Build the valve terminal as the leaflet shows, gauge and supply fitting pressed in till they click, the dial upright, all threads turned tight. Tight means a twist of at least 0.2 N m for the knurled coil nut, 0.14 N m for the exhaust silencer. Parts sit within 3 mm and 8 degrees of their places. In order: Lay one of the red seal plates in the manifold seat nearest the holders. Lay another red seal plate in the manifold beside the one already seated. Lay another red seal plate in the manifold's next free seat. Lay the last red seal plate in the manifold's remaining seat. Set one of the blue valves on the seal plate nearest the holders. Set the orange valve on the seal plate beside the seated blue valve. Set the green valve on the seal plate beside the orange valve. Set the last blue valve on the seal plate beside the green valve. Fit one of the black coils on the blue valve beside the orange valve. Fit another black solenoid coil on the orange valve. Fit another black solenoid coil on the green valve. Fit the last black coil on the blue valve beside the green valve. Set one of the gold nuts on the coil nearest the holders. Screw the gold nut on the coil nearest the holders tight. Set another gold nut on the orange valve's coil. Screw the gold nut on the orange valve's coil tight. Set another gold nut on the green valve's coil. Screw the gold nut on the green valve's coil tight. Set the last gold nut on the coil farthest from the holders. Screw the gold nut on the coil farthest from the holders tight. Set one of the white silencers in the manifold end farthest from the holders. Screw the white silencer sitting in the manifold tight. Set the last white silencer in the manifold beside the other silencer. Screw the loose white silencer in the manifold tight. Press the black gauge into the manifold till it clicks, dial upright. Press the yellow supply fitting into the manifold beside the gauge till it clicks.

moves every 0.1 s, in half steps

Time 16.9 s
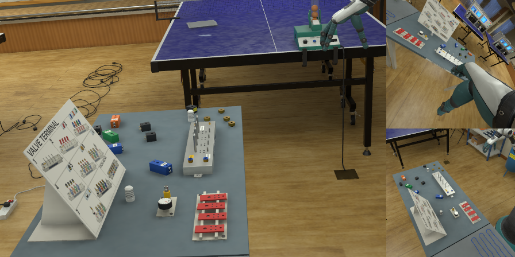C522 R606611662501600500401501516096t515488623i521606624m504606625r487607622l472604602e678616626

R501496498
hold
Ri501500500r500489501l500498501
Ri502500500m501500500r500458494l502476507
Ri502500500m502500500r502437467l506446496
Rm502500500r503449447l507439468
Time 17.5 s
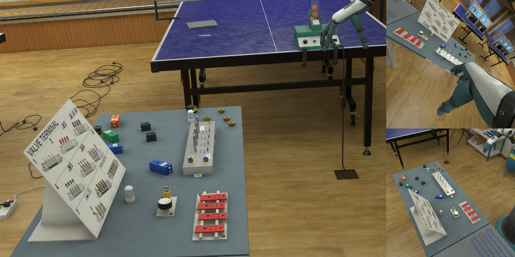C522 R605611662501600500401501516096t515488623i522605624m504606625r487577620l473589608e678615626

Rr502476456l505461455
Rr501496479l501489465
Rl500501483
Rr500500498
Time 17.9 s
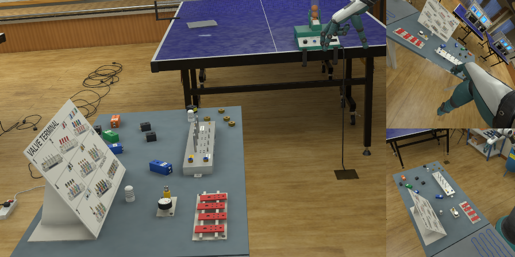C522 R605611662501600500401501516096t515488623i523606624m506606625r490539570l478539563e678615626

R501494498r500501496l501500497
R503486497e501494502
R505474497r500500498e503484503
R505464497501500502500r500500499e505472503
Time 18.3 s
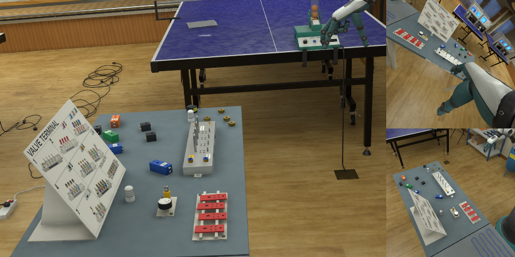C522 R606609662501600500401501516096t515488623i523606624m506606625r490540567l479539560e679613626

R503460495e506462500
R501454496e509448495
R501444498e512432491
R501442498e511426489
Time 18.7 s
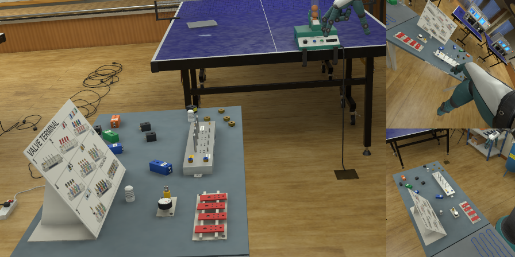C522 R606599662500600500401500516096t515488623i523606624m506606625r490540566l479539560e682600624

R501448498e507440494
R499452498e506448498
R499454498e504452501
R499454498e504452501
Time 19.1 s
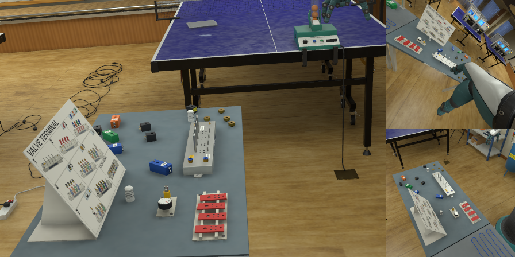C522 R607590662500600500401500516096t515488623i523606624m506606625r490540566l479539560e684586622

R499452498e505446497
R499454498e503450497
R499454496e504452499
R497454497e502450499
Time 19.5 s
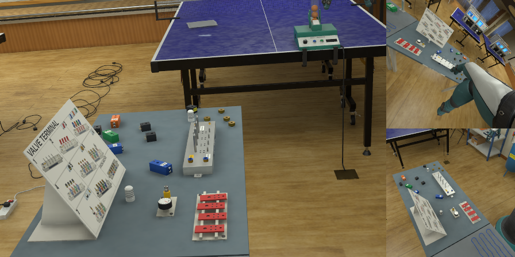C522 R607580662500600500401500516096t515488623i523606624m506606625r490540566l479539560e685574621

R498456499e502454501
R498456499e502456501
R497456497e502452499
R499456496e502454499
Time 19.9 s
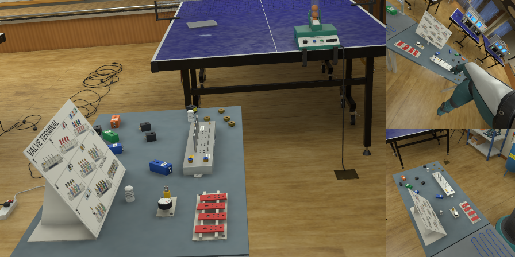C522 R606570662500600500401500516096t515488623i523606624m506606625r490540566l479539560e686563620

R499458496e500456500
R498458499e499454498
R498462499e498458501
R497464497e499464502
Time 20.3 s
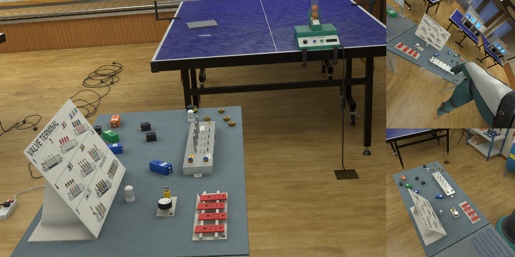C522 R606561662500600500401500516096t515488623i523606624m506606625r490540566l479539560e687553620

R497462497e499464502
R497462497e499464504
R497458497e499460502
R497460497e499460502
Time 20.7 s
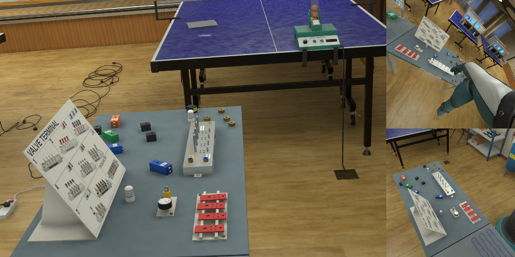C522 R606555662500600500401500516096t515488623i523606624m506606625r490540566l479539560e687544619

R498462499e499462502
R498464499e497466503
R497468497e500472506
R497476497499500498500e499484513
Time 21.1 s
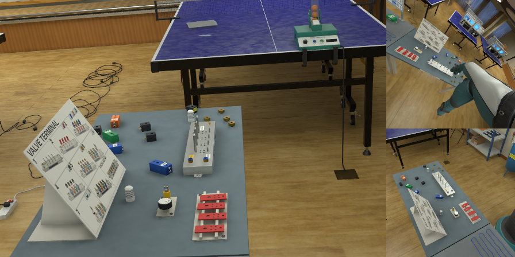C522 R606546662500600500401500516096t515488623i523606624m506606625r490540566l479539560e687536619

R497486497e499494513
R498492499
hold
hold
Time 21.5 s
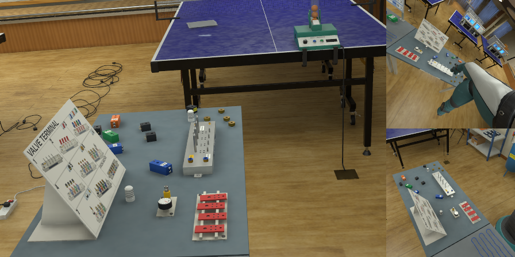C522 R606545662501600500401501516096t515488623i523606624m506606625r490540566l479539560e687535621

hold
hold
hold
R497498497
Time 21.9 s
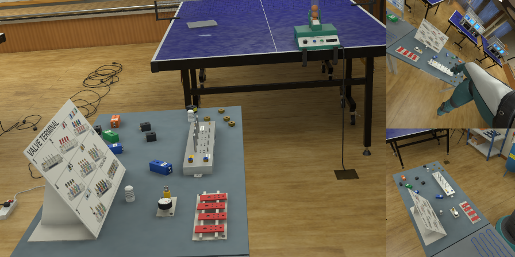C522 R606545662501600500401501516096t515488623i523606624m506606625r490540566l479539560e687534621

R496504499
R494512500
R492518502499498498500
R488524503497498497500
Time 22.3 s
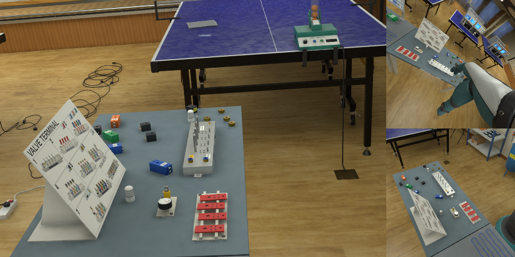C522 R605548663501600499401501516096t515488623i523606624m506606625r490540566l479539560e687537622

R485532504497498497500
R483540505497496497500
R481546505495496497500
R476550504495496497500
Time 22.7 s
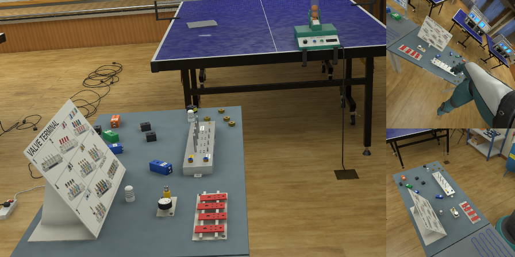C522 R601558664504600495401504513096t515488623i523606624m506606625r490540566l479539560e684544626

R474558503495496497500
R471564501497496497500
R469568500495496495500
R468574498495496495500
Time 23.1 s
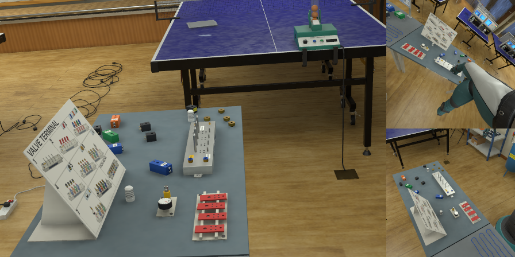C522 R595573666507599492401508510096t515488623i523606624m506606625r490540566l479539560e679555630

R466580497497498495500e467568515
R461586494497498495500e466564511
R463588493497500495500e463566508
R460590490497502495500e460580505
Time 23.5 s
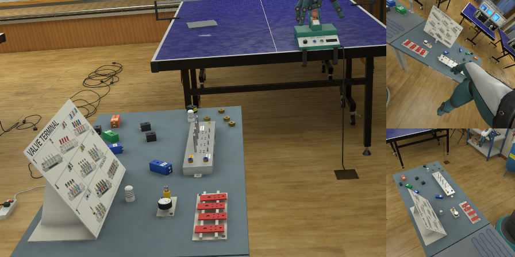C522 R587592665511599488401512509096t515488623i523606624m506606625r490540566l479539560e671570633

R458594489498506494500e456584499
R457594487500508494500e457584493
R458596484502510491500
R457596480502514493500
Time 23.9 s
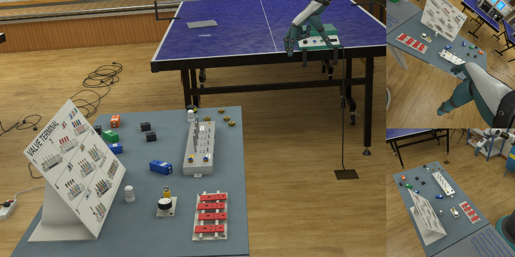C522 R578614663516598487403518515096t515488623i523606624m506606625r490540566l479539560e662588632

R456594477502518493500
R459592472504520493500
R461588469505524495500
R462584465505526495500
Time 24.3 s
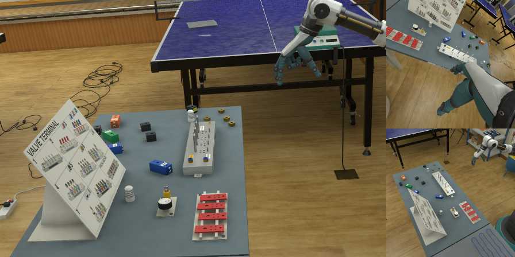C522 R569634657518597486408521532096t515488623i523606624m506606625r490540566l479539560e653607625

R462580460505528495500
R466574457505530495500
R467568455507532496500
R470562450508532498500
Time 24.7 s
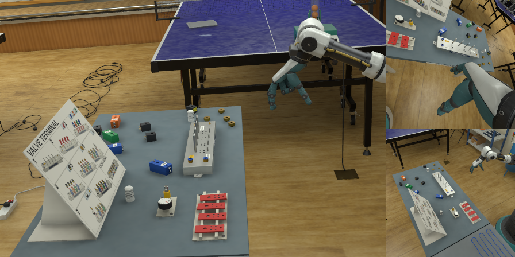C522 R561651648518597486418523553096t515488623i523606624m506606625r490540566l479539560e643623613

R473552445508532498500
R474546443508532498500
R476540440506530500500
R479534437507530502500
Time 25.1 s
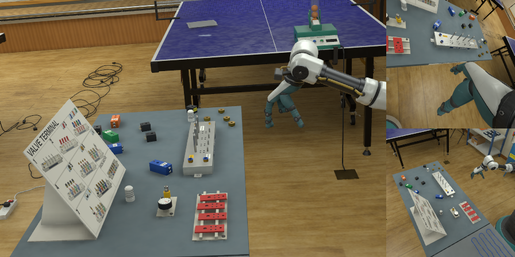C522 R555662636515598486433520571096t515488623i523606624m506606625r490540566l479539560e635635597

R481526437509530502500
R482520434509528502500
R485514436507526502500
R489510437507526504500
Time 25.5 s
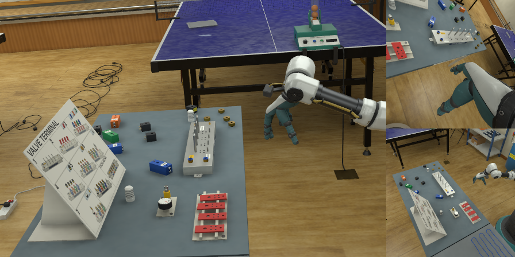C522 R551666622510599489449515585096t515488623i523606624m506606625r490540566l479539560e629642580

R492504438507524504500
R492500440507522504500
R495496441507520504500
R496494445507520502500
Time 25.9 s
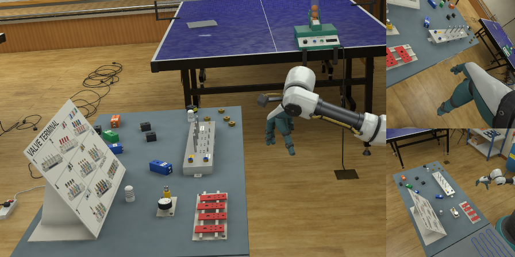C522 R549667611506600493462509592096t515488623i523606624m506606625r490540566l479539560e626645565

R497492449505518503500
R498490455505516505500
R501490458505514505500
R500488463505512503500
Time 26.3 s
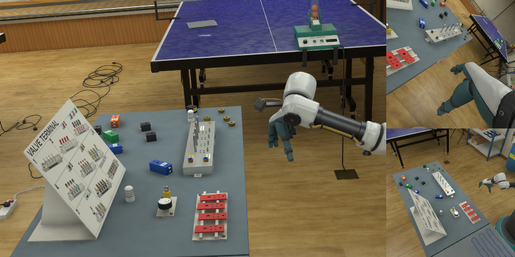C522 R548666601502600497475503597096t515488623i523606624m506606625r490540566l479539560e624645554

R502488468505510503500
R501490473503508503500
R503492479502508501500
R502492483502506501500
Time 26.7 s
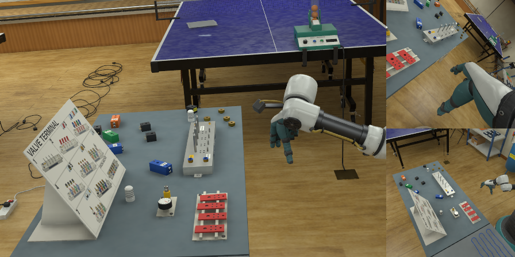C522 R548664596501600500481500598096t515488623i523606624m506606625r490540566l479539560e623645548

R501492489
hold
hold
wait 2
R501496496
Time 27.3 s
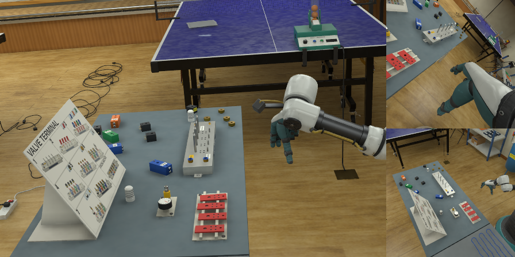C522 R548664595500600500481500598096t515488623i523606624m506606625r490540566l479539560e623645547

R503494495
R503494495
hold
hold
hold
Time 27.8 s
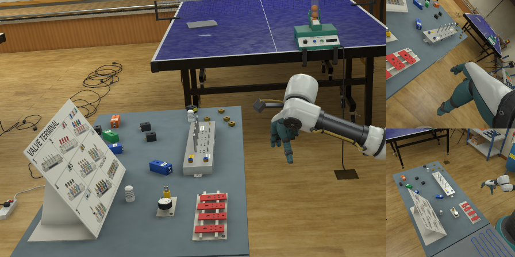C522 R548663595500600500481500598096t515488623i523606624m506606625r490540566l479539560e623645546

B504500504
B510501510
B518503518
B526505525
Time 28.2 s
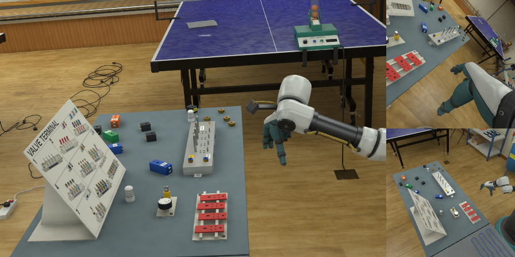C522 R540663591500600500477500597096t515488623i523606624m506606625r490540566l479539560e618645545

B533506532
B537506536
B541507540
B543507543
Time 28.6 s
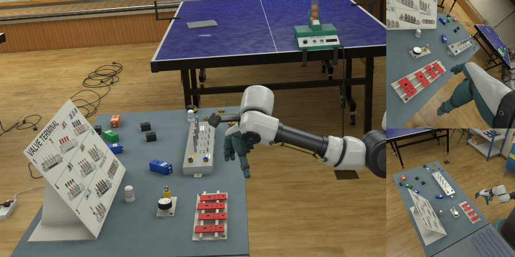C522 R513663576500600500466500594096t515488623i523606624m506606625r490540566l479539560e598645540

B544508545
B544508544
B543508542
B539507539
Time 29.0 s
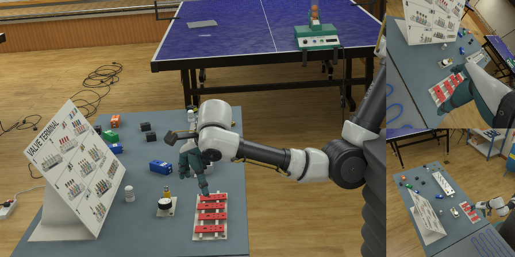C522 R486664555500600500454500589096t515488623i523606624m506606625r490540566l479539560e574645531

B534506534
B528504528
B522503522
B514502514
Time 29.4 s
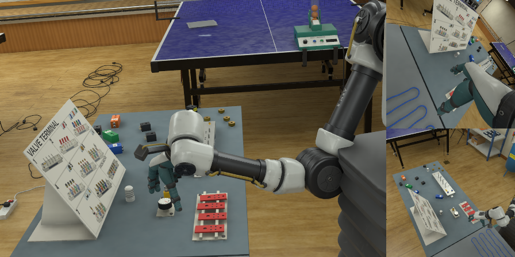C522 R472664542500600500448500585096t515488623i523606624m506606625r490540566l479539560e559645523

B507501507
hold
hold
hold
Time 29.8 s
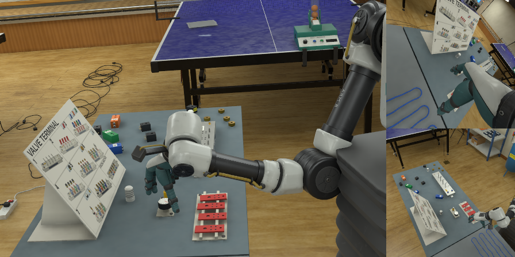C522 R470663540500600500447500585096t515488623i523606624m506606625r490540566l479539560e557645522

hold
hold
R511506510500508500500t500509501i500488501m500491500
R527518524500516500500t500512501i500485501m500488500
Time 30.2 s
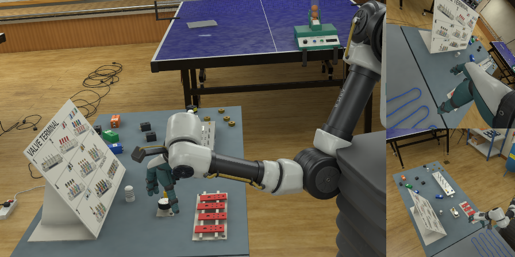C522 R471665541500600500450500587092t515493624i523598626m506601625r490540566l479539560e558645522

R550536547500528500500t500513501i501487500m500488500
R567548565500540500500t500512500i501489500m500488500
R576556575500548500500t500513500i500488500m500488500
R576560575500550500500t500512500i500488500m500488500
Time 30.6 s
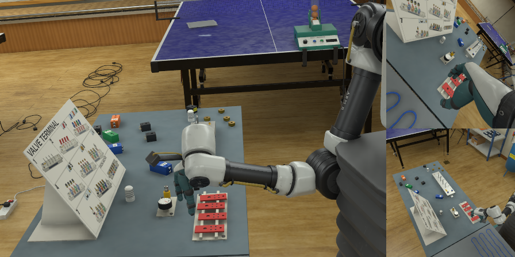C522 R483674553500600500474500596064t515507624i524584625m506588625r490540566l479539560e566650531

R570556566502544499500t500512500i500494500m500488500
R555546551502534499500t500504500i500495500m500495500
R531532529500520500500t500502500m500495500
R511516510500508500500t500503500m500497500
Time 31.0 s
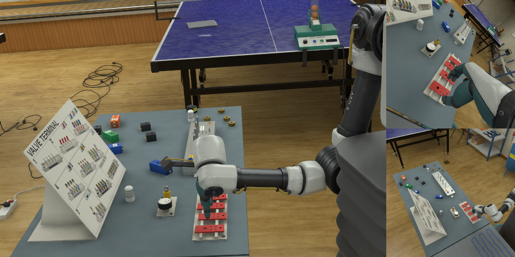C522 R495685565500600500500500600045t515516624i524576625m506577625r490540566l479539560e574653541

R502506499t501512498i499495499m500493498r500500499l500500499
R501500498t500503500i500499500m500499500r500501500
Rt501511498i500494499m500494499r500500499
Rt499496501i501502501m500502501r500500501
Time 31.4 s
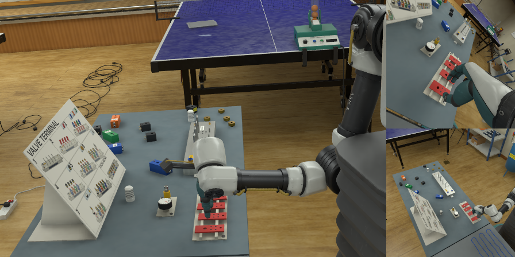C522 R495686565500600500500500600031t516525623i523571625m506572625r490540566l479539559e574653541

Ri500502500l500500501
hold
hold
hold
R500504500500504500500r500500499
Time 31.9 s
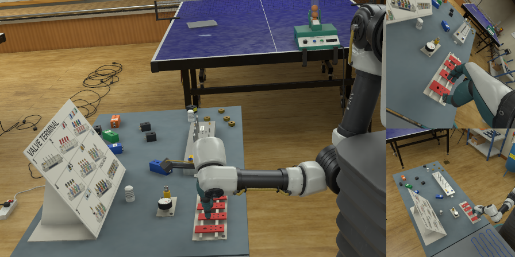C522 R495686565500600500500500600040t515519625i523575625m506575625r490540567l479539560e574653541

R499512502500506500500
R499522502499506498500
R499532502499508498500
R499536502
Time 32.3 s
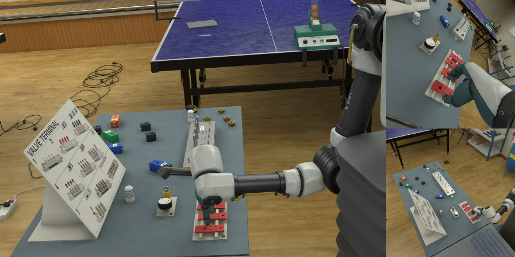C522 R495691566501600500505500600040t515519625i523575625m506575625r490540566l479539560e573653541

R500534500
R501530498
R501528498
R501520498
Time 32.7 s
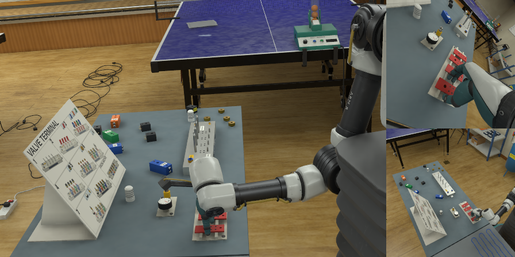C522 R494699566501600500506500600040t515519625i523575625m506575625r490540566l479539560e573653541

R501510498
R501502498
hold
R502498499
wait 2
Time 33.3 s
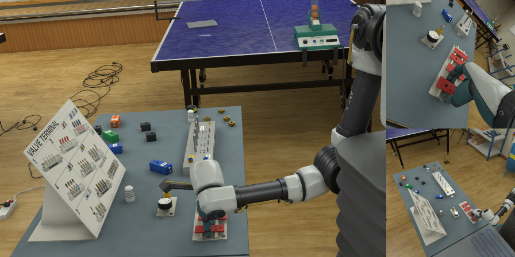C522 R495701566501600500506500600040t515519625i523575625m506575625r490540566l479539560e573653541

hold
Rt500513500i500489500m500488500
hold
Rt500512500i500489500m500488500
Rt501504498i500501499m500500498l500500499
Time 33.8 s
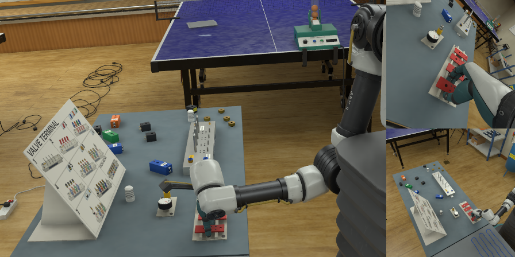C522 R495700566501600500506500600028t514524626i524567626m506567627r490540566l479539560e573653541

Rt501512496i499499499m500498497r500501498l500500498
Rt502519494i499496498m500495496r500500497l501500497
R499490498t502517495i499493498m500492497r500500497
R501476498t501516496i499491498m500490497r500500497l501501497
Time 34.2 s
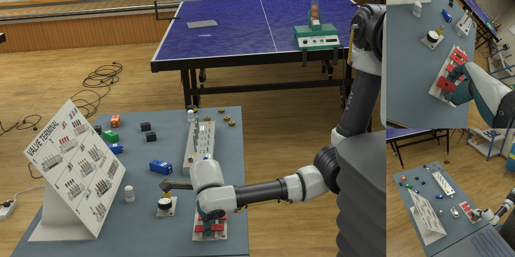C522 R495700566501600500506500600027t515527624i523570625m506569625r490540563l479539557e573653541

R500454500r500500497
R501428504r500500497l501500498
R497418528r500500497l500500498
R492428564
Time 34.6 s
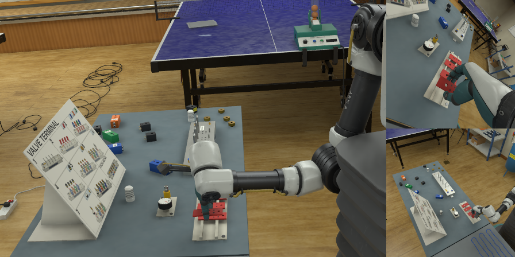C522 R494687569500600500506500600027t515526624i523569625m507568625r490540560l479540554e572653544

R487448597t501517495r500501497l500500498
R481462615
R481468623501500502500l500501498
R483470621
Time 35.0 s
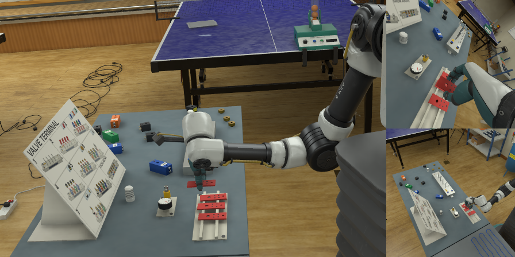C522 R491679589501600500506500600027t515527624i523569625m507568625r490541557l479540552e568647567

R484470618r499501499
R482470619
R483474612
R484474604r500502499l500501499
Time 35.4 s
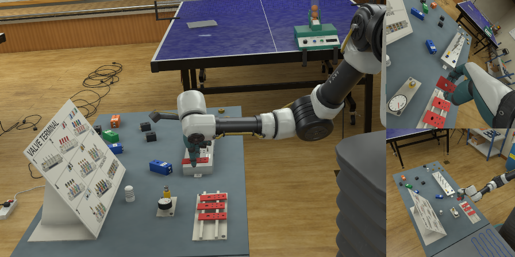C522 R487673619500600500506500600027t515527624i523569625m507568625r490542556l478541551e566636587

R488480578
R493484552
R497490526
hold
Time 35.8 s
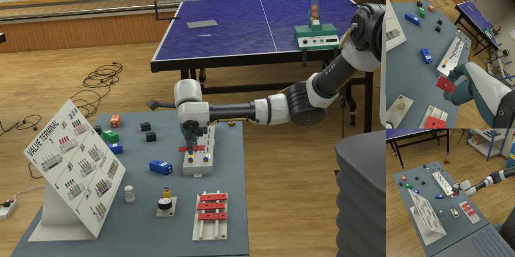C522 R485670631500600500506500600027t515527624i523569625m507568625r490543556l478542551e564630593

R502496499
hold
hold
B499498500
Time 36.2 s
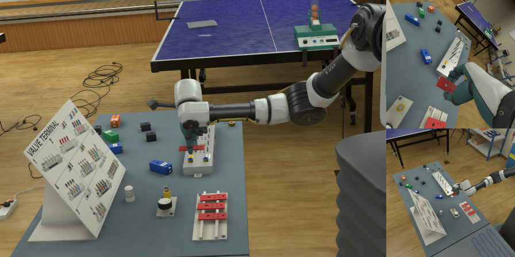C522 R485670632500600500506500600027t515527624i523569625m507568625r490543556l478542550e564630593

R501496498 B498494500
B497488500
B495481500
B493475500
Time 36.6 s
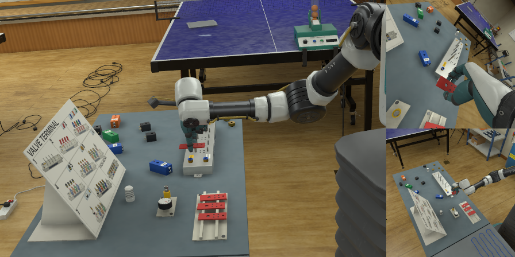C522 R485670636500600500506500600027t515527624i523569625m507568625r490543556l478542550e564630598

B491470499
B491466499
B490464500
B489462500
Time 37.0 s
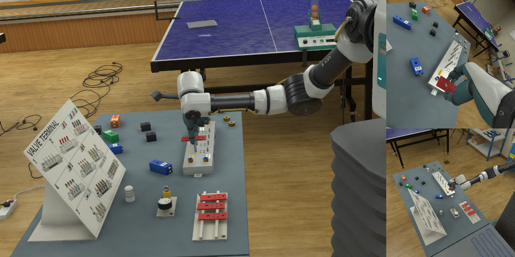C522 R487670652500600500506500600027t515527624i523569625m507568625r490543556l478542550e565630613

B489462499
B490462499
B490463499
B490467500
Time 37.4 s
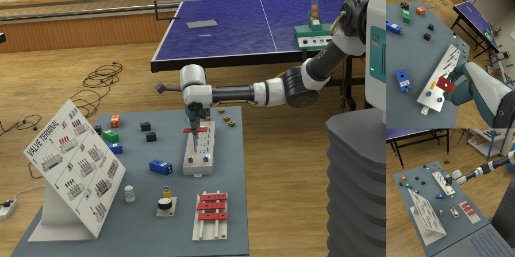C522 R488670670500600500506500600027t515527624i523569625m507568625r490543556l478542550e567630631

B491470500
B493475500
B495481499
B497487499
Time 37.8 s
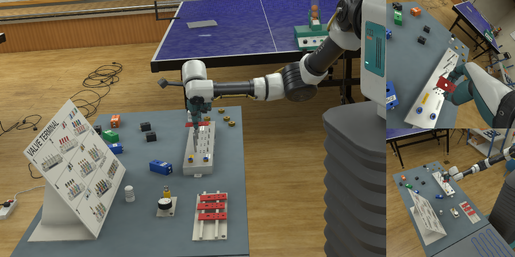C522 R489670681500600500506500600027t515527624i523569625m507568625r490543556l478542550e568630642

B498493500
hold
hold
hold
